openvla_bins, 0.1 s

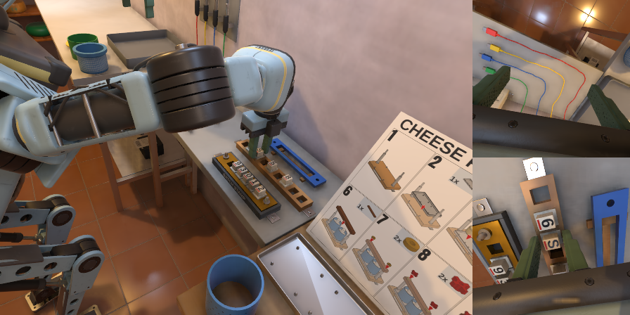R 60 -18 761, -10 75 65, 84 -29 47, 32. L -270 -412 782, -10 76 64, -70 -51 50, 110. Base. Camera 506, 10 -76 -64

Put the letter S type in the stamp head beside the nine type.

128 128 128 128 128 128 5 128 128 128 128 128 128 255 128 128 128
